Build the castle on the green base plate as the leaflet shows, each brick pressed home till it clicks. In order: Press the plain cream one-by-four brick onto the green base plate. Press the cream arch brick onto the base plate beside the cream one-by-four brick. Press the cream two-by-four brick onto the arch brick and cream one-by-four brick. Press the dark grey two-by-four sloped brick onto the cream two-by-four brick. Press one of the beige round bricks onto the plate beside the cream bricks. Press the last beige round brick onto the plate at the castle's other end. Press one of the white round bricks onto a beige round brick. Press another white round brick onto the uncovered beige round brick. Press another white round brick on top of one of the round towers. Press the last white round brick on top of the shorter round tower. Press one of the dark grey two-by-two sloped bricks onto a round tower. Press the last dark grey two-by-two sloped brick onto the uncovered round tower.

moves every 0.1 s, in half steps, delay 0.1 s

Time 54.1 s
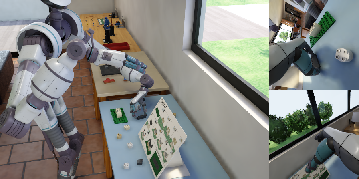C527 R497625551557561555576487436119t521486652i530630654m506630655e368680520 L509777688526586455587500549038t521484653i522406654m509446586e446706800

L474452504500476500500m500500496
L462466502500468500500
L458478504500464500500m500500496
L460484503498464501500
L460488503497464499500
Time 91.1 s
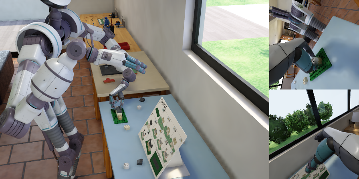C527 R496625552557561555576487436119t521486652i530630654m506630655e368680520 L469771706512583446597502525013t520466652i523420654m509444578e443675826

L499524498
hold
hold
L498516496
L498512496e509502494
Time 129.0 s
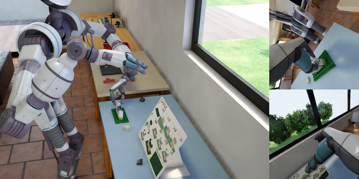C527 R497625551557561555576487436119t521486652i530630654m506630655e368680520 L470762710512585449598500522015t522467653i523420655m509444578e446665829

hold
L501506491498496501500
L500512483497494503500
L498512486
hold
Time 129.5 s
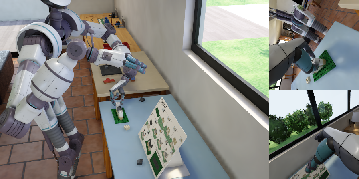C527 R497625552557561555576487436119t521486652i530630654m506630655e368680520 L469764708512585448597501524015t522467653i523420655m509444578e446667828

L502504499
hold
L500504500
L500504500
hold
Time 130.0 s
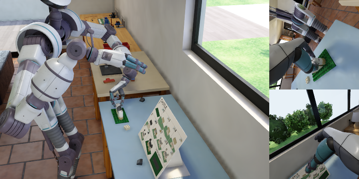C527 R496625552557561555576487436119t521486652i530630654m506630655e368680520 L470765707512585448597501524015t521467653i523420655m509444578e446668828

Lt502491499
Lt502488498i501511497
Lt503486497i502513496
Lt503482495i503517494m500500501
Lt504476493i504523492
L499504498500498500500t503474492i504525491
L499508498t503473492i504526491
L499514498t504473492
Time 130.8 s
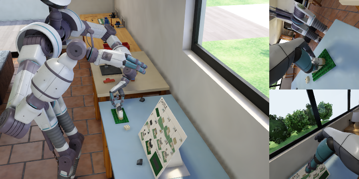C527 R496625552557561555576487436119t521486652i530630654m506630655e368680520 L470765707512585448597501525014t521466653i523421654m509444579e446668828

L499518498
L499520498
L499520498
L500522496t504474492m500500499
L500522496
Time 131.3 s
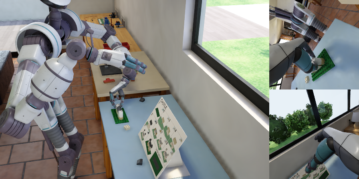C527 R496625552557561555576487436119t521486652i530630654m506630655e368680520 L470766707513584448597501526013t520466653i523421654m509444579e446668827

hold
L500516496
L498512496
hold
L500512496
hold
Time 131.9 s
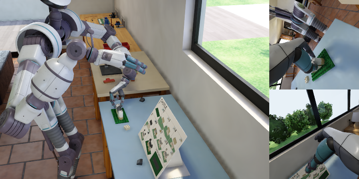C527 R496625552557561555576487436119t521486652i530630654m506630655e368680520 L470766707513584448597501526013t520466652i523421654m509444578e446669828

hold
L502510499t502487497i502513496
L503508501t499500500i500501500
L503506501t500501500i500499500
L502504499
Lt501501500
